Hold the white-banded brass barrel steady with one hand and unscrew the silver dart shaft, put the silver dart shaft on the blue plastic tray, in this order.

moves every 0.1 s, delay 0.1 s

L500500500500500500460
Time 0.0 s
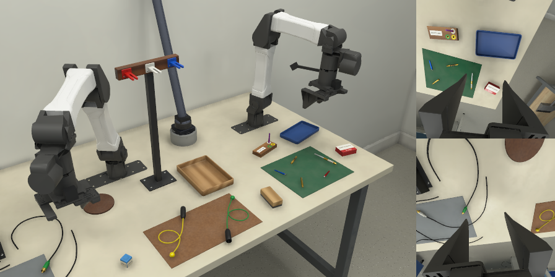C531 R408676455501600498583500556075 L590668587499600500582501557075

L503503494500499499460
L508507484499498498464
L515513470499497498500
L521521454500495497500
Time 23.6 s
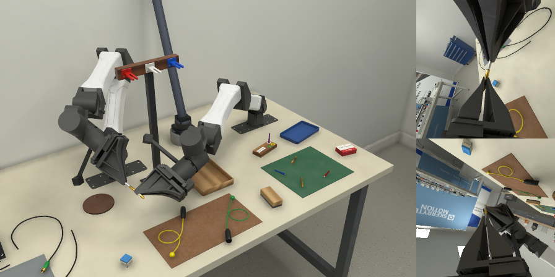C531 R445666470578539452522554581004 L449666464433529432491588547006

R501497496
hold
R500496498494498502516
R500496498509505494500
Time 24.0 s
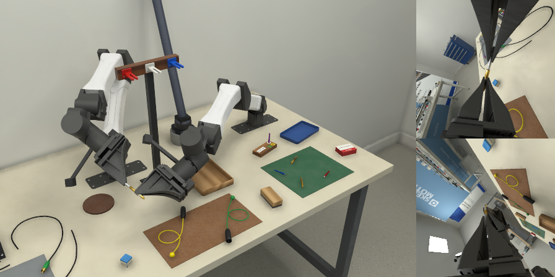C531 R445666469579540453504573568004 L449666464433530432491588547006

R499495498526513484500
R500493498544521472500
R501491499558528463500
R503492502568532457500
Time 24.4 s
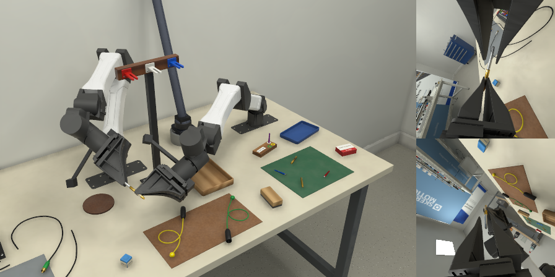C531 R444666468578540453513564576020 L449666464433530432491588547006

R504495505573535453500
R504494505576536452500
R504492504576537452500
R504491503576537452500
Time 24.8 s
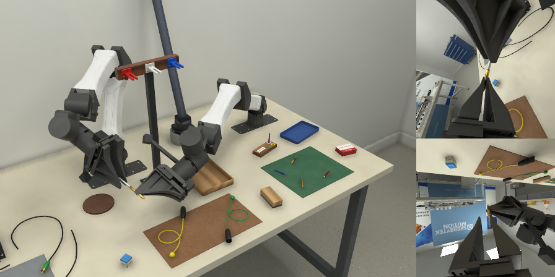C531 R444666468579540453551500586020 L449666464433530432490588547006

R503490501575537452500
R503492501575537453500
R503494500575537453500
R502495499575537453500
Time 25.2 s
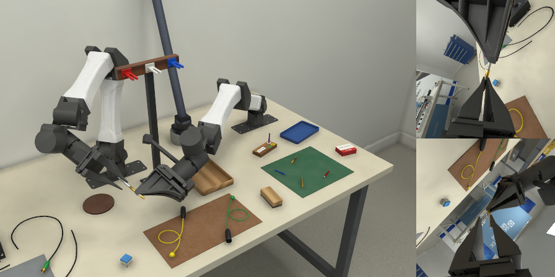C531 R444666469579539454558429539020 L449666464433530432490588547006

R502496500576537452500
R503495501576537452500
R502492500574536452500
R501490499569534455500
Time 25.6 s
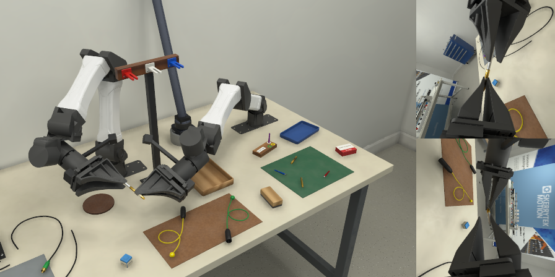C531 R444666469579539453531408476020 L449666464433530432490587547006

R500491497559529461480
R500490496532516479500
R501493496503500497500
R501495496474486516500
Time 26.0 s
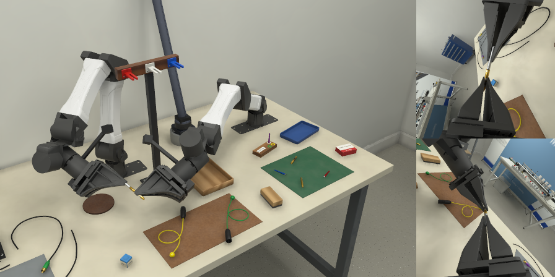C531 R444665469579539453482441422004 L449667465433531433491587549006

R500497496452476530500
R499496497436469539500
R498495498427466544500
R498496499423464546500
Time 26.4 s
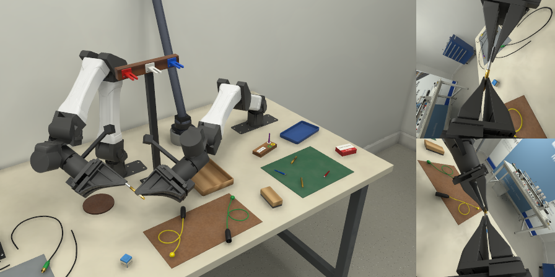C531 R445664469580539454503422438004 L449666464433530432490587548006

R497497499421462548500
R497499500420462548500
R497501501421461548500
R497503501422461547500
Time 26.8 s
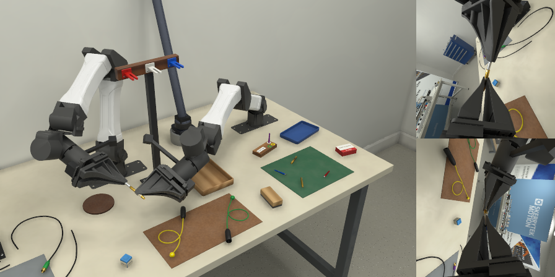C531 R445664469579540453547412505004 L449666464433530432490588547006

R497504499422461547500
R497503498422461547500
R497502497421461547500
R497502496422461547500
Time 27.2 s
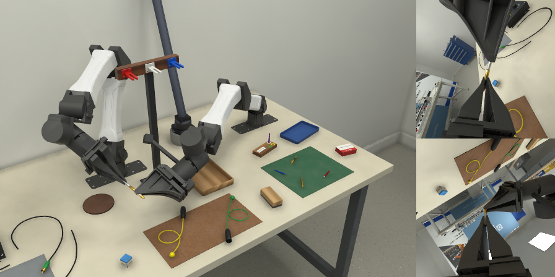C531 R445665470578540453561465571004 L449666464433529432491588547006

R498501496423461546500
R498500496429464543500
R499499496439469537500
R499498496467483520500
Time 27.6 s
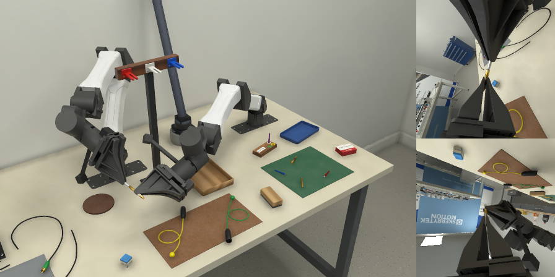C531 R444666470578539452537533587004 L449666465433530432491588547006

R500496496498498502516
R501494496528512483500
R502493497549522469500
R502491499562529460500
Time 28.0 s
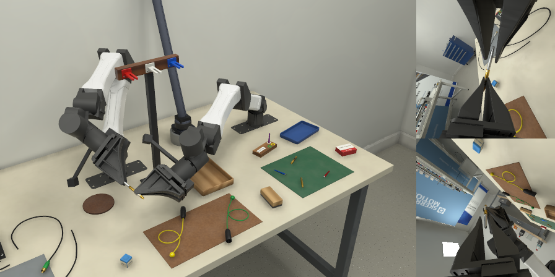C531 R444666470579540452515563576017 L449666465433530432491588547006

R504493503570534455500
R504493504574536453500
R504492503576537452500
R504490501576537452500
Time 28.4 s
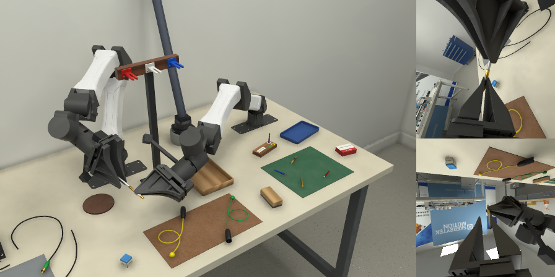C531 R443666468579540453551500586020 L449666464433530432491587548006

R504490500576537452500
R503491500576537452500
R503494500576537453500
R502494499575537453500
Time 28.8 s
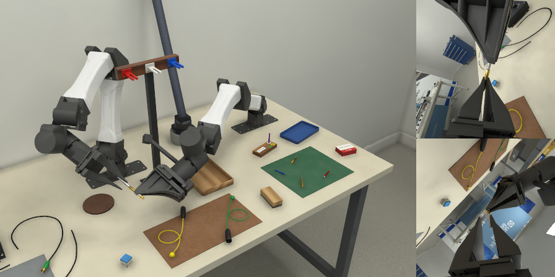C531 R444666469579539454558429540020 L449666464433530432491587548006

R503495500575537453500
R503494501576537452500
R503491500574536452500
R501490498569534455500
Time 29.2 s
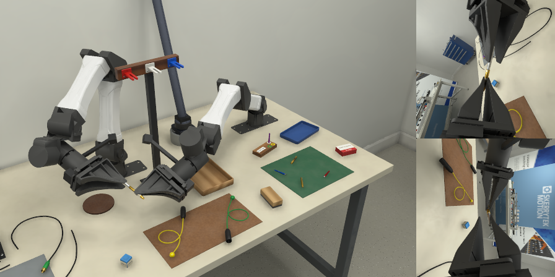C531 R444666470579539453526409467020 L449666464433530432491587548006

R500490497559529461480
R500490496532516478500
R500491495502500497500
R501495496474486516500
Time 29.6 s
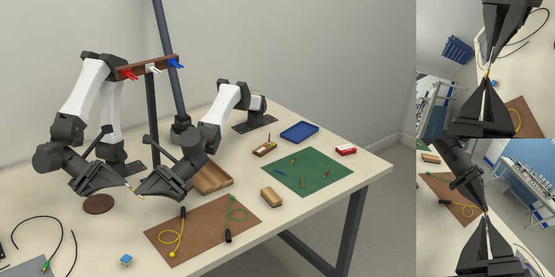C531 R444665469579539453482441422005 L449667465433531433491587548006

R500497496453476530500
R499495497437469539500
R499494498427466544500
R498495499423463546500
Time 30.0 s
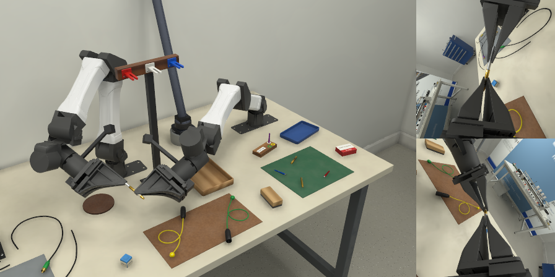C531 R445664469579540454503422438004 L449666464433530432490587548006

R497497499421462546500
R497498500420462547500
R497501501421461547500
R497503501421461547500
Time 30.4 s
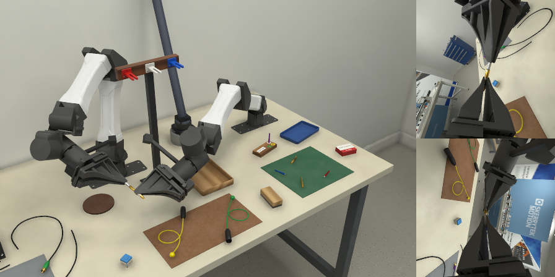C531 R445664469579540454547412505004 L449666464433529432490588547006

R497504499421461547500
R497503498421461547500
R497502497421461547500
R497502496422461547500
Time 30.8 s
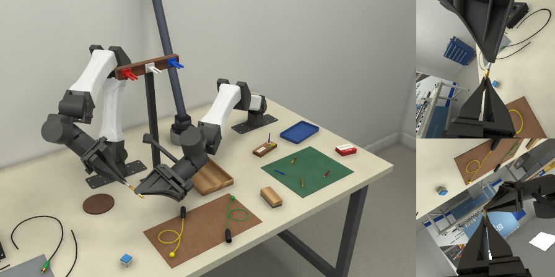C531 R445665470578540452561464571004 L449666465432529432491588547006

R498501496423461547500
R498501496428463544500
R499500496435467540500
R499499496451475530500
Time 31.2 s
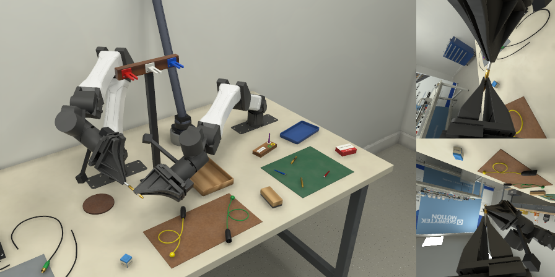C531 R444666470578539452532540585004 L448666465432529433491588547006

R500498496
hold
hold
R500496498508504495516
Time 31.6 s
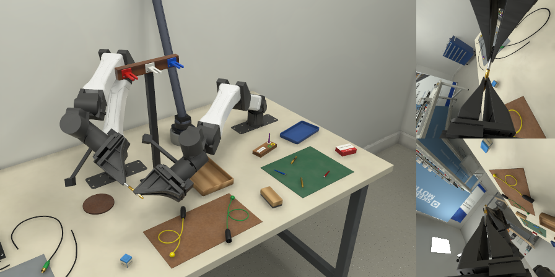C531 R444666470578540452504573568004 L448666465433530432491588547006

R500495498526513484500
R501494498545521472500
R502491498559528462500
R503493501568532457500
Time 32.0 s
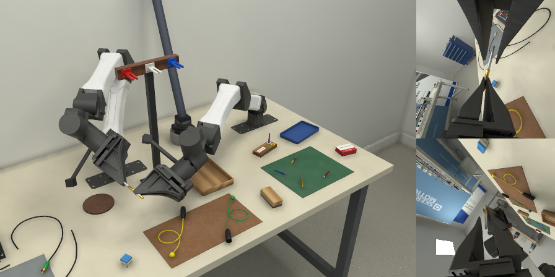C531 R444666469578540453513564576020 L449666465433530432491588547006

R504495505573535453500
R504494505575536452500
R504492505576537452500
R504491503577537452500
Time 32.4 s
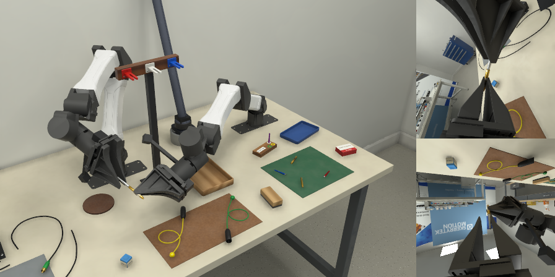C531 R443666468579540453547510588020 L449666464433530432491587548006

R503490502577537452500
R503492502577537452500
R503495501576537452500
R502495500576537453500
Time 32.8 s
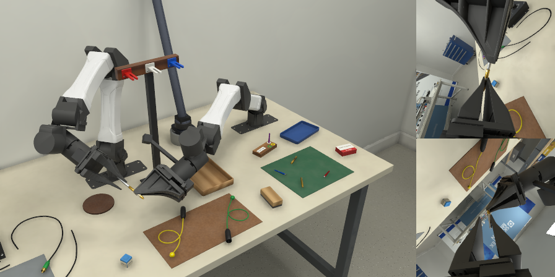C531 R443666469580539454558429540021 L449666464433530432491587548006

R502496500576537453500
R502494501576537452500
R502491500573536453500
R501491499568534456500
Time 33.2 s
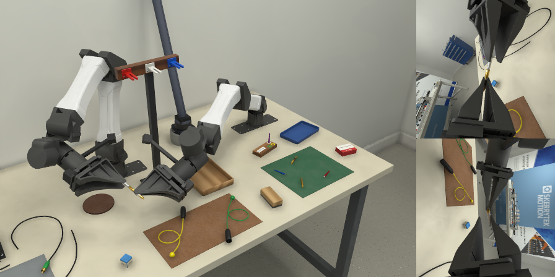C531 R443666470579539453525409467020 L449666464433530432491587548006

R500491498558529462480
R500491496532516479500
R500494496503500498500
R500496496475486516500
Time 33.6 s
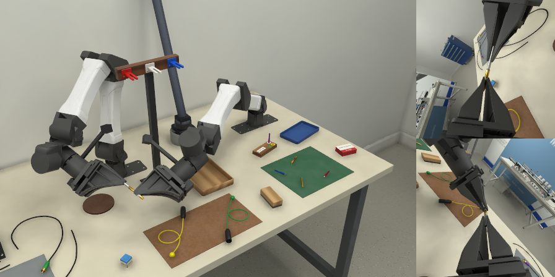C531 R444665470579538452485437424005 L448667465432531433492587549006

R499498496453476530500
R499497497437469539500
R498496498427466544500
R497497499422464546500
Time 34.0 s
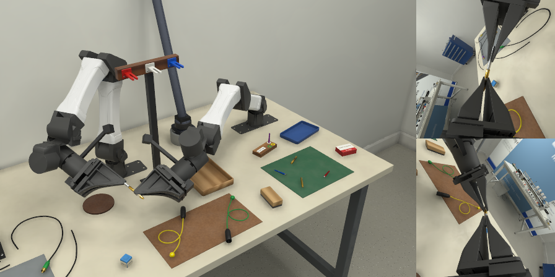C531 R444664470580539454503422438004 L449666465433530432491587548006

R497498499420462547500
R497500501420462548500
R497503502421462548500
R496504501421462547500
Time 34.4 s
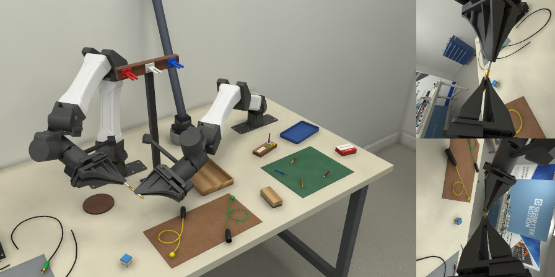C531 R444665470579539454547412505004 L449666464433530432491587548006

R496504500421461547500
R496504498422461547500
R497504497421461547500
R497503496421461548500
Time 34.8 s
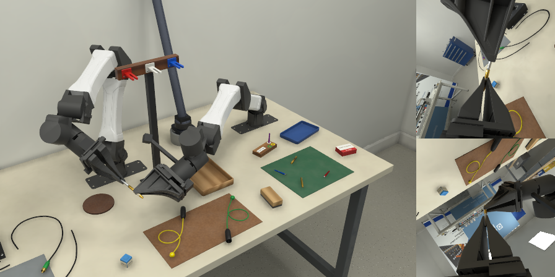C531 R444665471579539452561464571004 L448666465432529433491588547006

R498502496423462547500
R498501496429464544500
R498500496439470538500
R499498496468483521500
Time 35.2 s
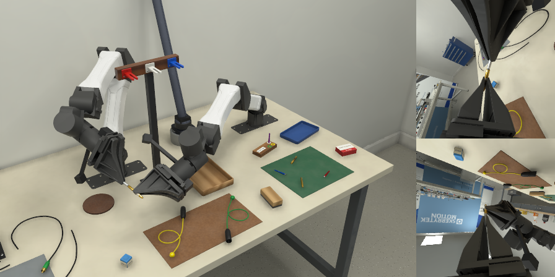C531 R443666471578539452537533587004 L448666465432530433492588547006

R500496496499498502516
R501495497528512483500
R502493498550522469500
R502492500563530460500
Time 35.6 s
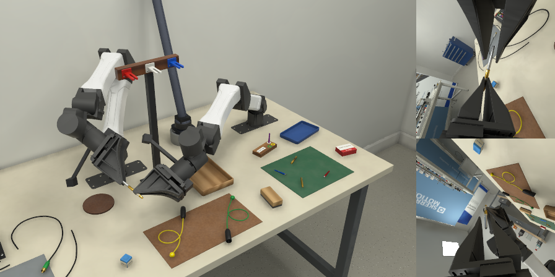C531 R443666470579539453517560578020 L448666465432530433492588547006

R503494503571534455500
R503495504575536453500
R504493504577537452500
R504491502577537452500
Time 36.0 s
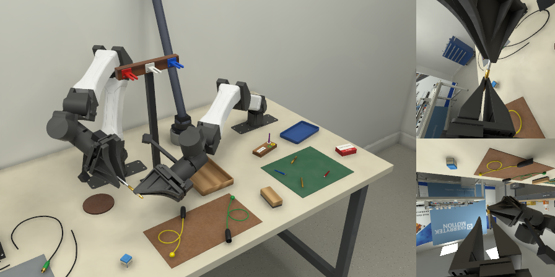C531 R443666469579540453551500586020 L448666465432530433491587548006

R504490501576537452500
R503492501576538452500
R503495500576538453500
R502495499576537453500
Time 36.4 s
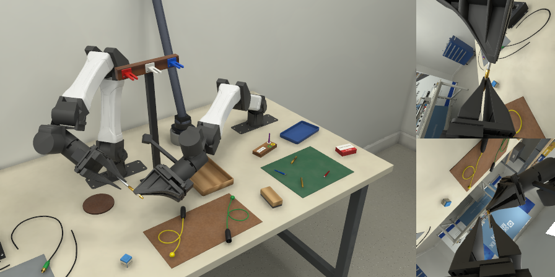C531 R443666470580539454558429540020 L448666465433530432491587548006

R503497500577537452500
R503495501577537451500
R502491500574536452500
R501490498569534456500
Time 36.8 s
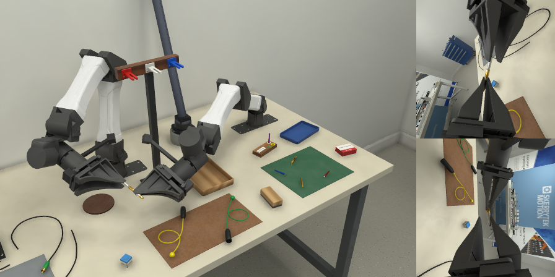C531 R443666470579539453525409467020 L448666465433530433491587548006

R500491497559529462480
R500491495532516479500
R500492495503501498500
R501496496474486516500
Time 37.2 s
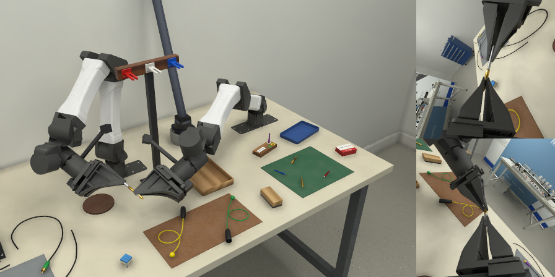C531 R443665470579539453482440422004 L448667465432531433492587549006

R500498496452476530500
R499497497436469539500
R498496499427466544500
R497497500423464546500
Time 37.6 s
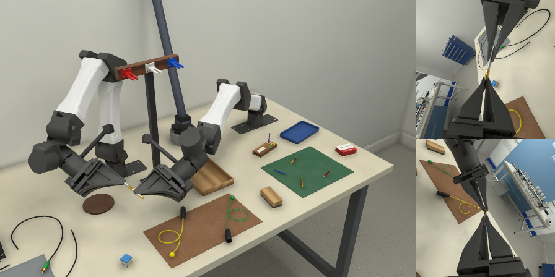C531 R444664470580539454503422438004 L449666465433530433491587548006

R497497500421463547500
R497500501420462548500
R497503502421462547500
R497504501422461547500
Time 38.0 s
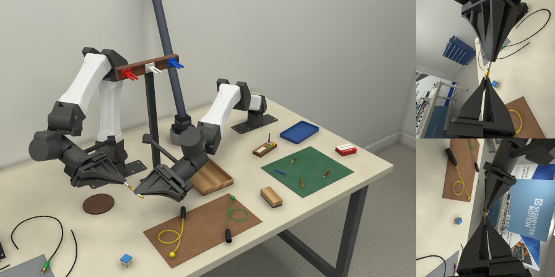C531 R444664470579540453543410496004 L449666465432530433491587548006

R497505499422461547500
R497504498422461547500
R497503497422461547500
R497503496422461547500
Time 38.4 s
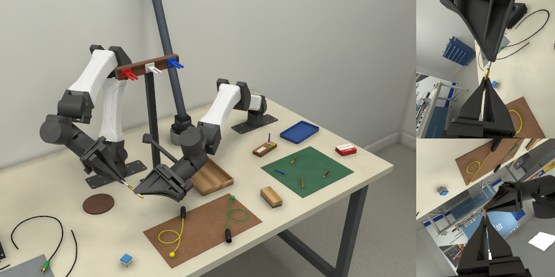C531 R444665471579540453561464571004 L448666465432530433491588547006

R498502496423462547500
R498501496428464544500
R498500496436468539500
R498499496452476529500
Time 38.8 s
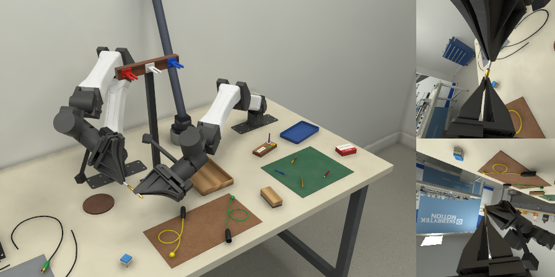C531 R443666471578539452532541585004 L448666465432530433492588547006

hold
R500499498
hold
R500498499496498502516
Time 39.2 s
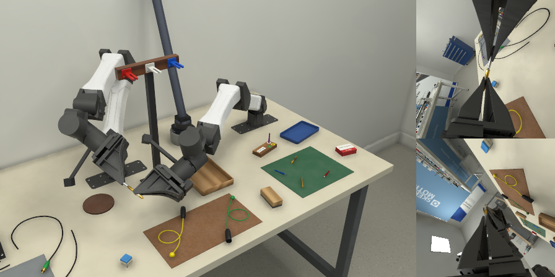C531 R443666470579539452505574567004 L448666465433530433492588547006

R500497499510505494500
R500496499527513484500
R501494499546521472500
R501492500559528463500
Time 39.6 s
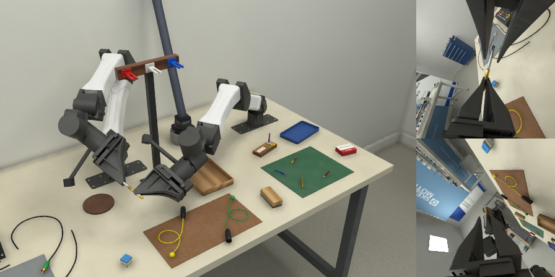C531 R443666470579539453506571570020 L448666465433530432491588547006

R502493502569532457500
R503496506574535453500
R504495505577536452500
R504493505577537452500
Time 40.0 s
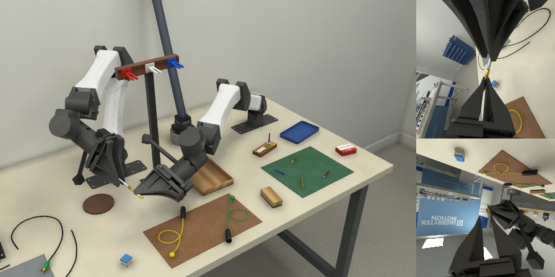C531 R442665469579539453543520588020 L448666465433530432491587548006

R504492504577537452500
R503491503577537452500
R503493502577537452500
R503495502577537452500
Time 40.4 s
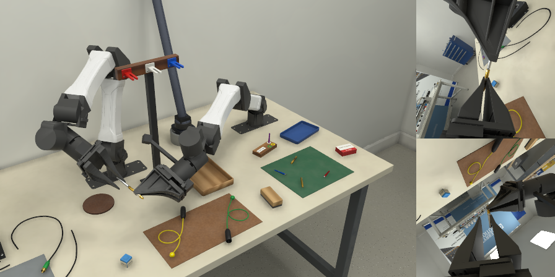C531 R442666470579539453561444556020 L449666465433530432491587548006

R502495500577537453500
R501496499577537453500
R502494500576537452500
R501492499574536453500
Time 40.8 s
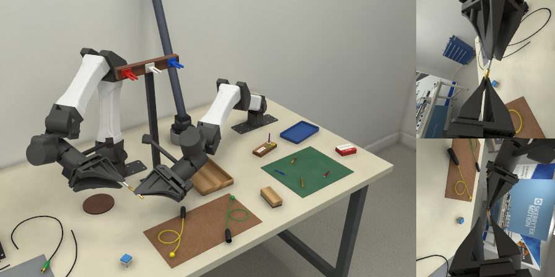C531 R442666470579539453536408485020 L449666465433530432491587548006

R500491498569534456500
R499491496559530462480
R499491495532516480500
R500493495503501499500
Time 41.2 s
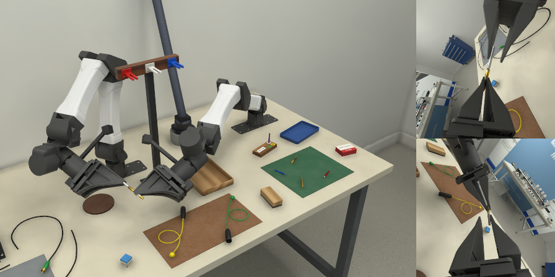C531 R443666471580538453494428431019 L449666465433530432491587548006

R500497496474486517500
R499499496453476531500
R498498497437469540500
R498497498428466544500
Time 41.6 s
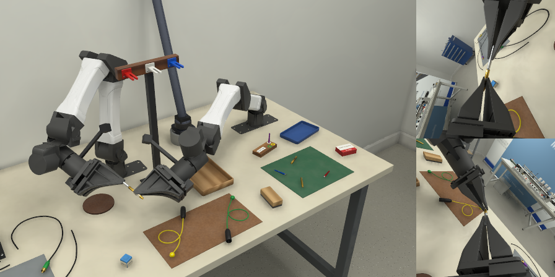C531 R443664470580539454492431428004 L448666465433530433491587548006

R497498499423464546500
R497499500421463547500
R497501501420462547500
R497504502421462547500
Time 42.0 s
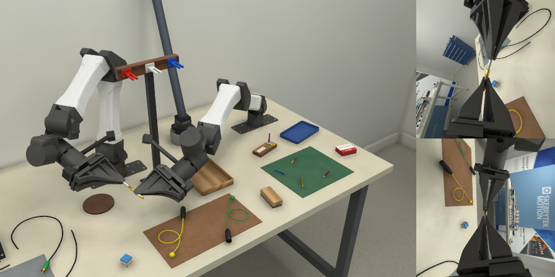C531 R444664470580539454537408486004 L449666465433530432491587548006

R497505501422461547500
R497505499421461548500
R497505497421461547500
R497504496421462547500
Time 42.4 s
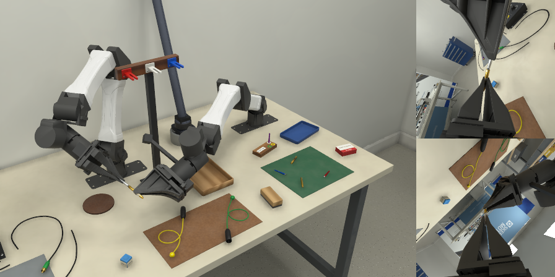C531 R443665471579540453562447558004 L448666465432530433491588548006

R497503496422462547500
R497502496424462547500
R497501496429465544500
R497500496439470538500
